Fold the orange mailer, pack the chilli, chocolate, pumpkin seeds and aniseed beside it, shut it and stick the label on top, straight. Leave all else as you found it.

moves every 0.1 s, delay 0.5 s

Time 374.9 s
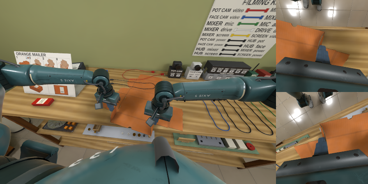C544 R518611310497600501405497531000e592541294 L464611328503600499405503530000e393539306 E512544

R494514502501500503500 L506513498499500497500
R499502500 L501502499
R504486499e506489499 L496486502
R509473498e510479498 L491473504
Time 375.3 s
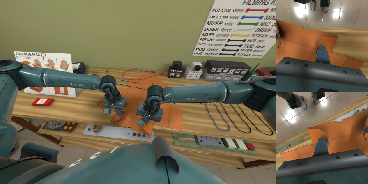C544 R508618313490599504406489531000e586547296 L474618324511599496405511530000e398543311 E512544

R513467498e516478495 L488467505
R515468498 L487468506
R518469499 L486469510
R518473499 L485472511
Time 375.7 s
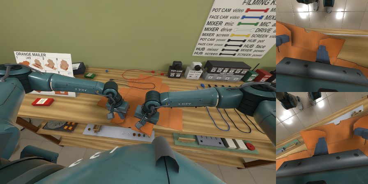C544 R505623314485599504406484530000e584551296 L477624323515599495406516530000e399546311 E512544

R512484500 L490483507
R504494500
hold
hold
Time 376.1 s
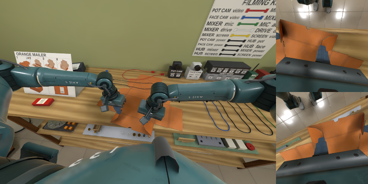C544 R510611313485599505406484530000e590543294 L472611325515599495406516530000e394540307 E512544

hold
hold
hold
B501501496
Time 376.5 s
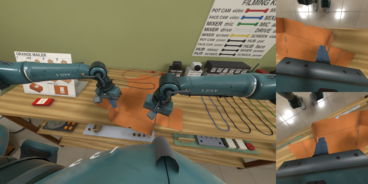C544 R515603313485599505406484530000e596538292 L468603328515599495406516530000e390538305 E512544

B504502484
B509503468
B514505453
B518506441
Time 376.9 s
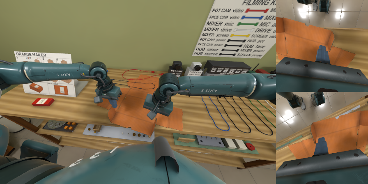C544 R515603313485599504406484530000e595538292 L468604328515599495406516530000e391538305 E512544

B520506434
B520506432
B519506435
B516505443
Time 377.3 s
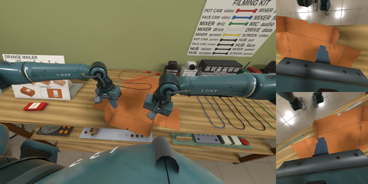C544 R515603313485599505406484530000e595538292 L468604328515599495406516530000e391538305 E512544

B513504455
B508503470
B504501487
hold
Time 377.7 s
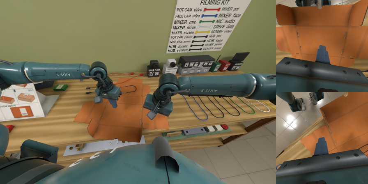C544 R515603313485599504406484530000e594538293 L468604328515599495406516530000e389538301 E512544

hold
hold
hold
L485502518500480502530
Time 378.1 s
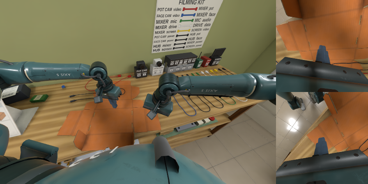C544 R515603313485599504406484530000e595538292 L468604328515599495406516530000e390538304 E512544

L469503536501460503500
L462504543500452503500
L463504544500451503500
L464503544499451504500e499498499
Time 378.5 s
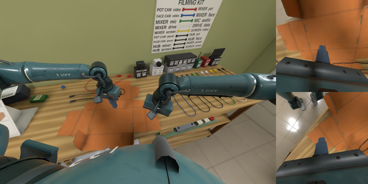C544 R515603313485599504406484530000e595538292 L468604328515599495406516530000e391538305 E512544

L464503543499452504500e504496504
L463503543498452503500
L463504543498452503500
L464504543498452503500
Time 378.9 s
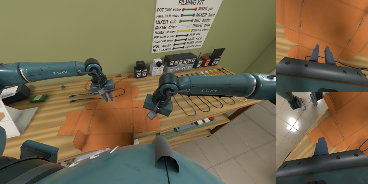C544 R515603313485599504406484530000e596538292 L456605343512599502404512475024e388539301 E512544

L464503543498452502500
L464503543498453501500
L466506542498457500500
L475521532499474500500
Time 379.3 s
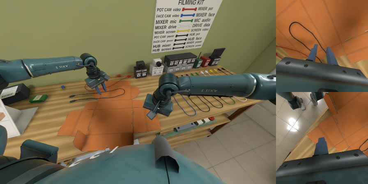C544 R515603313485599504406484530000e595538292 L440606362504600504445506417030e389538303 E512544

L485534520500491500500
L493526509
L498510503
hold
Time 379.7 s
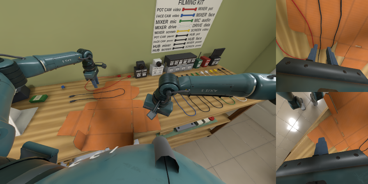C544 R515603313485599505406484530000e595538292 L424608381500600501512501401030e396540310 E512544

hold
L500516502500500501492
L500528503
L501525501
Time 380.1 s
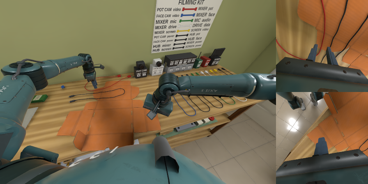C544 R515603313485599504406484530000e595538292 L418618388501600500528500404030e406547316 E512544

L500512500
L500504500
hold
hold
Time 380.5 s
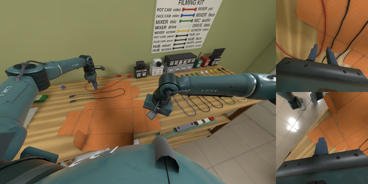C544 R515603313485599504406484530000e595538292 L418623389500600500528500404025e407548316 E512544

L500501500500500500478
hold
hold
hold
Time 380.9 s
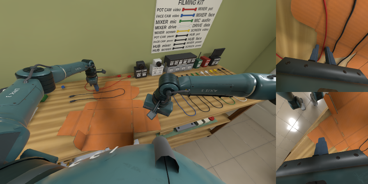C544 R515603313485599504406484530000e595538292 L418627389500600500528500404022e409551317 E512544

hold
hold
hold
hold
L490492499499503503500
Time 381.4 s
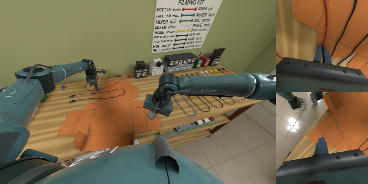C544 R515603313485599504406484530000e595538292 L418627389500600500528500404003e409551317 E512544

L478484499498506507500
L468486499497508510500
L461494499497509513500
L459498499498510515500
L459500499498510515500
L463505499499508512500
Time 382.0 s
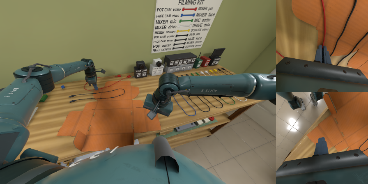C544 R515603313485599504406484530000e595538292 L414624389495600499524500403003e408550317 E512544

L470510499499506509500
L482510499500504506500
L494507500500502502540
L499503500500500500540
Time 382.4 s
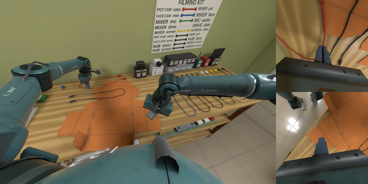C544 R515603313485599504406484530000e595538292 L396623388475597498509500400003e409549317 E512544

L501501500500500500537
hold
hold
hold
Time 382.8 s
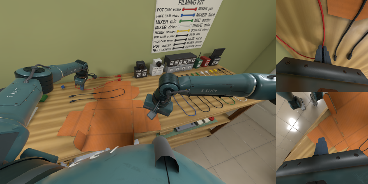C544 R515603313485599504406484530000e595538292 L388626388466594499503500400003e409551317 E512544

hold
hold
L500497500
L500485500
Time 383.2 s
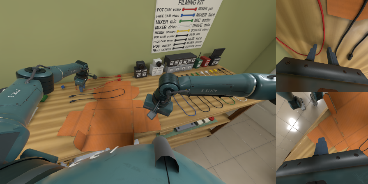C544 R515603313485599504406484530000e595538292 L388627388466594499503500400042e409552317 E512544

L499474497500499500540e488480497
L494476484500495503540
L488485469499491506540
L485491462499489508539
L485492462498489508500
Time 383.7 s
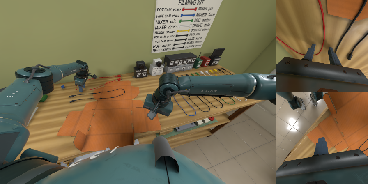C544 R515603313485599504406484530000e595538292 L388626388466594499503500400043e409551317 E512544

L487495464498489508500
L489499469499490507500
L493501481499494504500
hold
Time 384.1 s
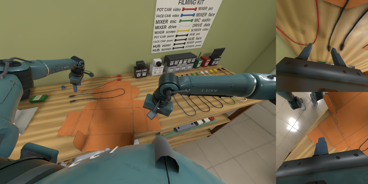C544 R515603313485599504406484530000e595538292 L385617379461592495512500401068e400543312 E512544

hold
hold
L500518498500500500496
L500534497
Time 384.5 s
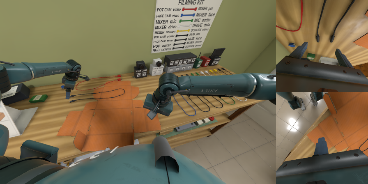C544 R515603313485599504406484530000e595538292 L380615365452587487527501404094e390540304 E512544

L500529498500500500496
L501514500
L501504500
hold
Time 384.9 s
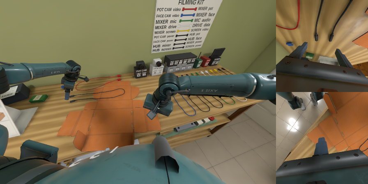C544 R515603313485599504406484530000e595538292 L379616364452587487527500404092e389540303 E512544

hold
L500500500500500500496
hold
L500500500500500500496
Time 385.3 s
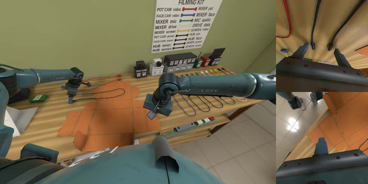C544 R515603313485599504406484530000e595538292 L379626363452587486527500404086e391544305 E512544

hold
L500500500500500500496
hold
L500500500500500500496
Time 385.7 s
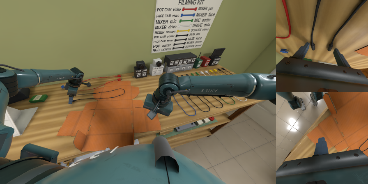C544 R515603313485599504406484530000e595538292 L380626363452587486527500404082e391544305 E512544

hold
L500500500500500500496
hold
L500500500500500500496
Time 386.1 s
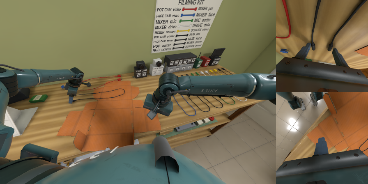C544 R515603313485599504406484530000e595538292 L380626363452587486527500404074e391544305 E512544

hold
L500500500500500500496
hold
L500500500500500500496
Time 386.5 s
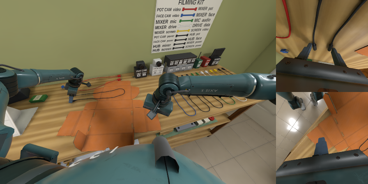C544 R515603313485599504406484530000e595538292 L380626363452587486527500404066e391544305 E512544

hold
L500500500500500500496
hold
L500500500500500500496
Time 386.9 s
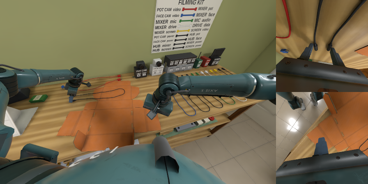C544 R515603313485599504406484530000e595538292 L380626363452587486527500404058e391544305 E512544

hold
L500500500500500500496
hold
L500500500500500500496
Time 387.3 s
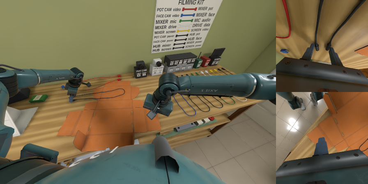C544 R515603313485599504406484530000e595538292 L380626363452587486527500404050e391544305 E512544

hold
L500500500500500500496
hold
L500500500500500500496
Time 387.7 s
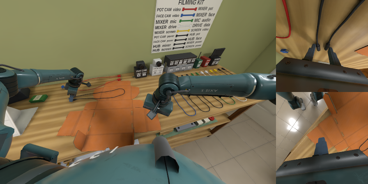C544 R515603313485599504406484530000e595538292 L380626363452587486527500404042e391544305 E512544

hold
L500500500500500500496
hold
L500500500500500500496
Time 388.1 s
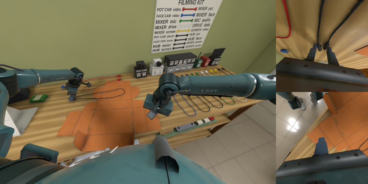C544 R515603313485599504406484530000e595538292 L380626363452587486527500404034e391544305 E512544

hold
L500500500500500500496
hold
hold
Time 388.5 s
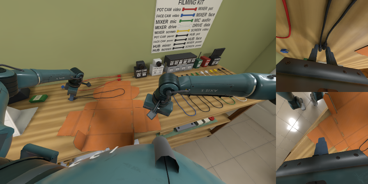C544 R515603313485599504406484530000e595538292 L380626363452587486527500404026e391544305 E512544

hold
L500501500500500500506
hold
hold
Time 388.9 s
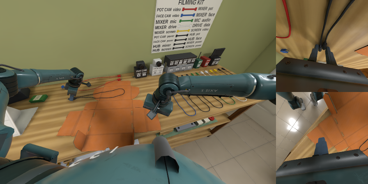C544 R515603313485599504406484530000e595538292 L380626363452587486527500404024e391544305 E512544

hold
hold
hold
hold
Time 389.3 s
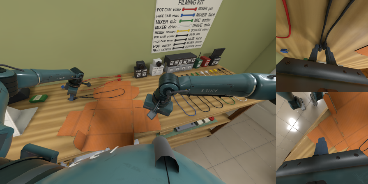C544 R515603313485599504406484530000e595538292 L380626363452587486527500404024e391544305 E512544

hold
hold
hold
hold
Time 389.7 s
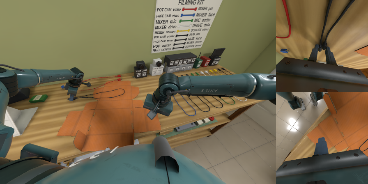C544 R515603313485599504406484530000e595538292 L380626363452587486527500404024e391544305 E512544

hold
hold
hold
hold
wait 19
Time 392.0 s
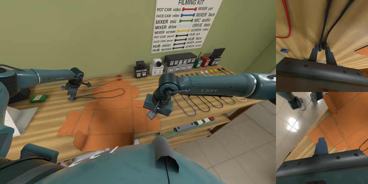C544 R515603313485599504406484530000e595538292 L380626363452587486527500404024e391544305 E512544

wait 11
L486498498
L472497495
L463498494
L462500493500500500506
L462501493
L461502493499500501506
L461505492499500501506
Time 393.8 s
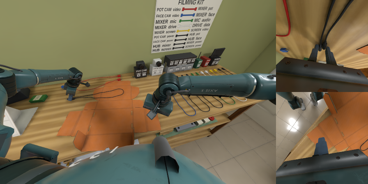C544 R515603313485599504406484530000e595538292 L376625363452587486527500404022e390544305 E512544

L464508492499499500530
L479504496
hold
hold
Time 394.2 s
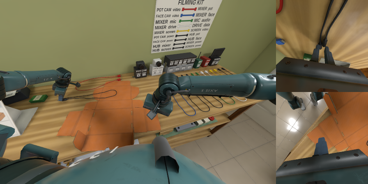C544 R515603313485599505406484530000e595538292 L361624361452587487527501404016e386544300 E512544

L500500501
hold
L500497500
L501478500
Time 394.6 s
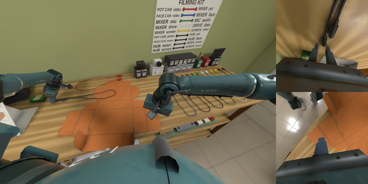C544 R515603313485599504406484530000e596538292 L349626358453587486528500404029e385546298 E512544

L501462500
L500471500e494486494
L500490500
hold
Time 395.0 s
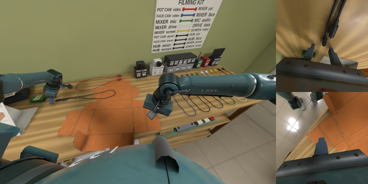C544 R515603313485599504406484530000e595538292 L349626358452587486528500404046e385546298 E512544

hold
L518501504502500495488
L537503509503500490500
L546504511503500488500
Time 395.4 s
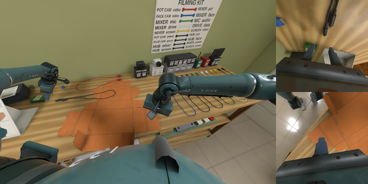C544 R515603313485599504406484530000e595539292 L349615358452587487528500404046e382542295 E512544

L546504511503500487500
L545504511504500487500
L543507510504500488500
L532520508502500491500
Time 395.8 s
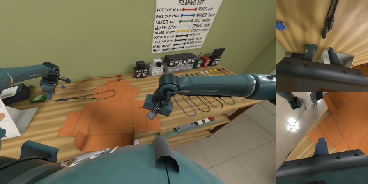C544 R515604313485599504406484530000e595539292 L355616359457589488527501404039e382541295 E512544

L519531505501500495500
L508526502
L502514500
L499505500
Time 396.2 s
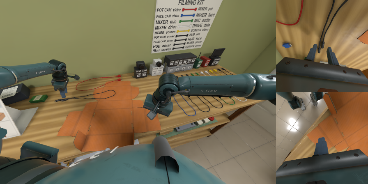C544 R515603313485599504406484530000e595539292 L374617364474596493527500404034e383541297 E512544

hold
L500501500
L500501500500500500466
hold
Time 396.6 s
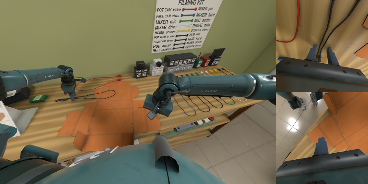C544 R515604313485599504406484530000e595539292 L382627366480598494528500404034e386545300 E512544

hold
hold
hold
hold
hold
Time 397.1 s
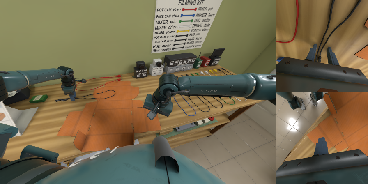C544 R515604313485599504406484530000e595539292 L382628366480598494528500404034e386545300 E512544

hold
L500498499
L498496499
L489496498
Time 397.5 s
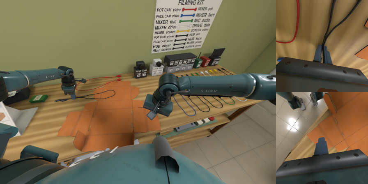C544 R515604313485599504406484530000e595539292 L382628366480598494528500404006e386545300 E512544

L480498496
L475499495
L475500495
L475501495
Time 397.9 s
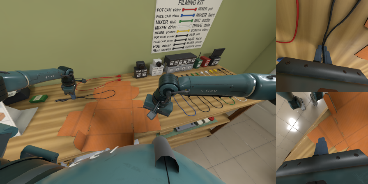C544 R515604313485599504406484530000e595539292 L382628366480598494528500404006e386545300 E512544

L479502495500500500534
L488502497
hold
hold
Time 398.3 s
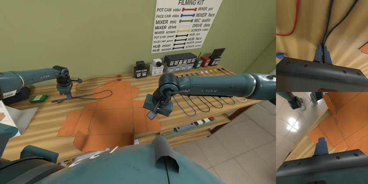C544 R515603313485599504406484530000e595539292 L373627364480598494528500404006e384545297 E512544

L500499501
hold
L500496500
L500479500
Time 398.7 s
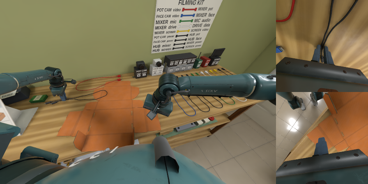C544 R515603313485599504406484530000e595539292 L366627362480598494528500404021e383546296 E512544

L500463500e493484492
L500471499
L500489499
hold
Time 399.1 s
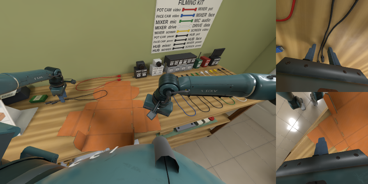C544 R515603313485599504406484530000e595539292 L366627363480598494528500404040e383546296 E512544

hold
R523502504499500498500 L519499503499518498460
R546505507499500495500 L537497505499536496500
R556506509498500494500 L545495505499543496500
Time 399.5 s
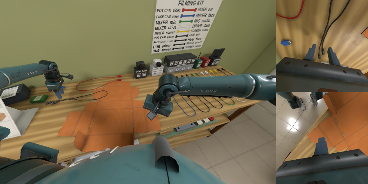C544 R515604313485599504406484530000e595539292 L366616363480598495528500404040e381542294 E512544

R555506508498500494500 L544496505498543496500
R555507509498501494500 L543497505497543496500
R555507509498501494500 L544497506496543496500
R555506509498500494500 L545496505496544496500
